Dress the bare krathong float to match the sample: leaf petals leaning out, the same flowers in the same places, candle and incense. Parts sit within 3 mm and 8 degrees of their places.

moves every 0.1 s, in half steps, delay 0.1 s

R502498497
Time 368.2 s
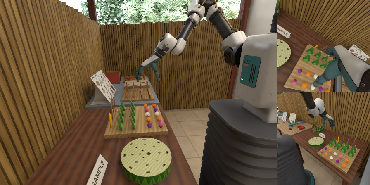C520 R511549436500600500400500507096t515488623i521606624m504606625r487607622l472604602e595453463

R502492497
R501478498e504486505
R501462498e502470507
R501448498e504456505
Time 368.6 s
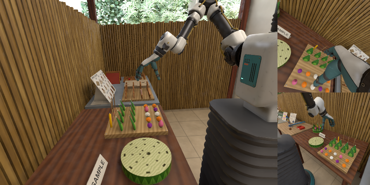C520 R511545436500600500400500507096t515488623i521606624m504606625r487607622l472604602e596449462

R502444497e506454502
R502446497e508456503
R502450497502500501500e505460506
R501452498e504462508
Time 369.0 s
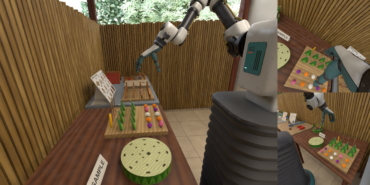C520 R511534436499600500400499507096t515488623i521606624m504606625r487607622l472604602e597438461

R501452498499500502500e505460509
R501454496e504462508
R501458496e501464508
R502470497e495474516
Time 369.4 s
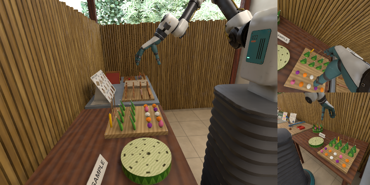C520 R511524436499600499400499507096t515488623i521606624m504606625r487607622l472604602e597429461

hold
hold
R500502497
R500496497502500501500
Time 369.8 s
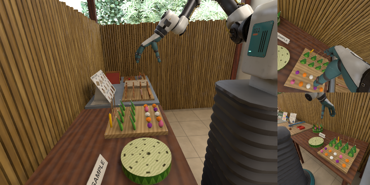C520 R511523436499600499400499507096t515488623i521606624m504606625r487607622l472604602e596427463

hold
B500500501
B497499508
B493498519
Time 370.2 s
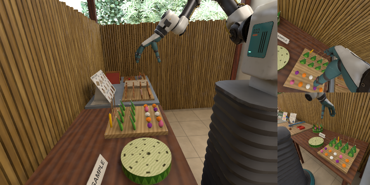C520 R511523435498600500400498506096t515488623i521606624m504606625r487607622l472604602e596427463

B489497532
B485496544
B481495555
B478494563
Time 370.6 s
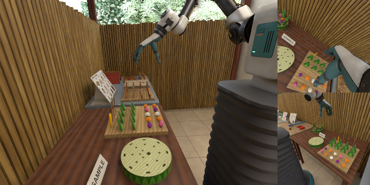C520 R510523422498600500400498493096t515488623i521606624m504606625r487607622l472604602e591428461

B477494569
B476493573
B475492574
B475493573
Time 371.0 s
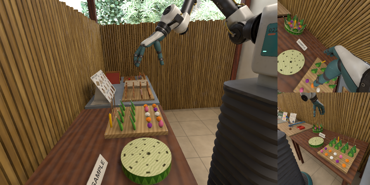C520 R512523399498600499404498471096t515488623i521606624m504606625r487607622l472604602e583427455

R501496498 B476493570
B478494564
B481495557
B484496547
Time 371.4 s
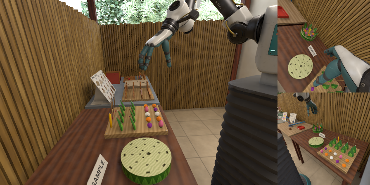C520 R519522380498600499412498453096t515488623i521606624m504606625r487607622l472604602e577427448

B488496535
B492498523
B497499510
hold
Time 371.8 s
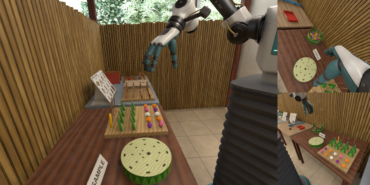C520 R522522373499600499416498447096t515488623i521606624m504606625r487607622l472604602e575427445

hold
hold
hold
hold
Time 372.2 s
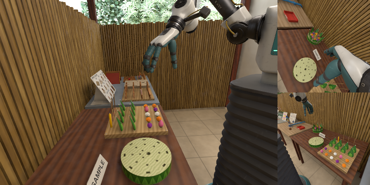C520 R522523373499600499415498447096t515488623i521606624m504606625r487607622l472604602e575427445

hold
Ri501500500r500494501l500499500
Ri502500500m501500500r500467498l502482507
Rm502500500r502438474l505451500
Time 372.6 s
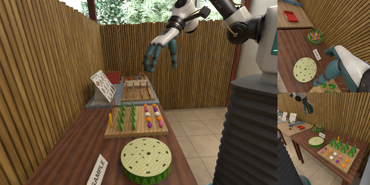C520 R522523373499600499415498447096t515488623i522605624m504606625r487596623l472600604e575427445

Ri502500500m502500500r502444453l507437475
Rr503468451l505455455
Rr502492471l503483458
Rr500499490l500499479
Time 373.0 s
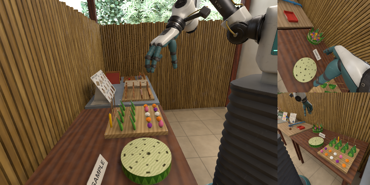C520 R522523373499600499415498447096t515488623i524605624m506606625r490540572l478538567e575427445

Rl501500496
Rr500501496l501500497
R501498498r500500498l501500498
R500500500r500500498
R498502503499498502500r500500499l500501499
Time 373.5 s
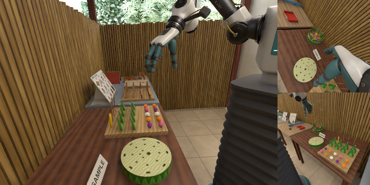C520 R522523373499600499415498447096t515488623i524605624m506606625r490540567l479538560e575428445

R496502505
R494504508499498502500
R493506510500496503500
R491508511499496504500
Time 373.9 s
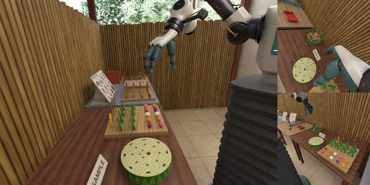C520 R520524375498600498416497445096t515488623i524605624m506606625r490540567l479539559e572432451

R490510513498496503500
R491514515498496503500
R488516519499498504500
R487518520498498506500
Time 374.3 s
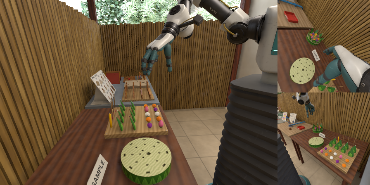C520 R517527379495600496418494443096t515488623i524605624m506606625r490540566l479539559e569440460

R486522522498498506500
R486524525498498506500
R486526527501498506500
R488530529501500506500
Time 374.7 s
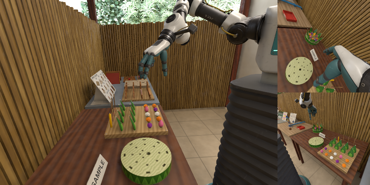C520 R514532384491599495419490442096t515488623i524605624m506606625r490540566l479539559e566455471

R488534529500500507500
R490538530500502507500
R493540532501502506500
R494544534501504506500
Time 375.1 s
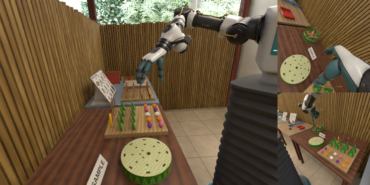C520 R511540391486599495420486442096t515488623i524605624m506606625r490540566l479539559e566473481

R497546533502504504500
R499548534502506504500
R502550534505506504500
R507552533505506504500
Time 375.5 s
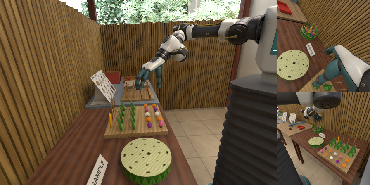C520 R510551399483599496418484445096t515488623i524605624m506606625r490540566l479539559e571494488

R510554533506508502500
R514552531504508501500
R515552529506508499500
R520552526507508498500e544574501
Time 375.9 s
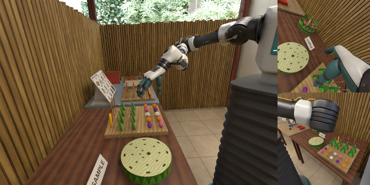C520 R512563407482598501415485449096t515488623i524605624m506606625r490540566l479539559e582516490

R520552526507508498500e544562499
R523550523507508498500e549568495
R526548522508508496500e550564491
R527544518506508495500e547558488
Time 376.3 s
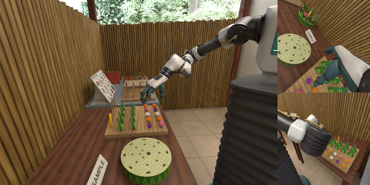C520 R517574414484599507412489454096t515488623i524605624m506606625r490540566l479539559e592530489

R526540515506508495500e544550486
R527538514506506495500e541544486
R526534512506506495500
R523528510505504496500
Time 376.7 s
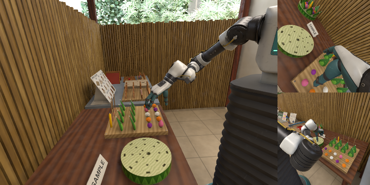C520 R523583418489599512409495458096t515488623i524605624m506606625r490540566l479539559e601541486

R521524506504504495500
R518520503504504495500
R516516502
R512512501502502497500
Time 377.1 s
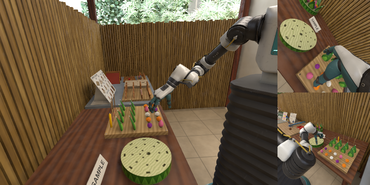C520 R528588420492599515408498461096t515488623i524605624m506606625r490540566l479539559e607546483

R508506499
hold
hold
hold
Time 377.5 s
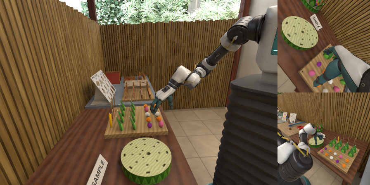C520 R529590421493599515408500461096t515488623i524605624m506606625r490540566l479539559e609547483

hold
hold
R499498494
R499496492
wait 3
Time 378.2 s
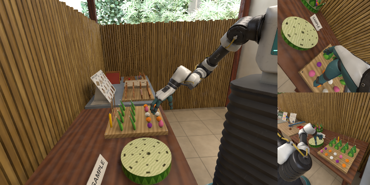C520 R529589420493599515408500461096t515488623i524605624m506606625r490540566l479539559e609548481

R500502500t500509501i500488501m500491500
R499508504t500512501i500485501m500488500
R499518514t500513501i500487500m500488500
R500528523t500512500i500489500m500488500
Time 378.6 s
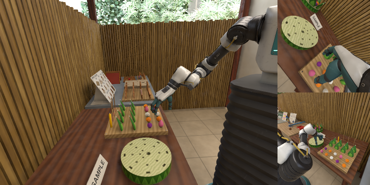C520 R529592422493599515408500461079t515499624i524591625m506595625r490540566l479539559e609545484

R498540529503500500500t500513500i500488500m500488500
R497548530t500513500i500488500m500488500
R499546524t500512500i500489500m500488500
R499540517t500509500i500495500m500490500
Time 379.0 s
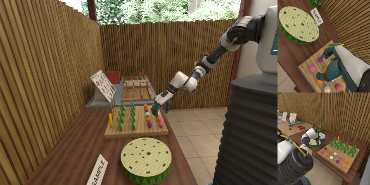C520 R529601429494598517408501461050t515514624i524577625m506581625r490540566l479539559e611543486

R500528507t500502500i500497500m500495500
R499518502t500502500i500499500m500497500
Rt500502500i500497500m500498500r500500499
R500500497t501512498i499493499m500494498r500500498l500500499
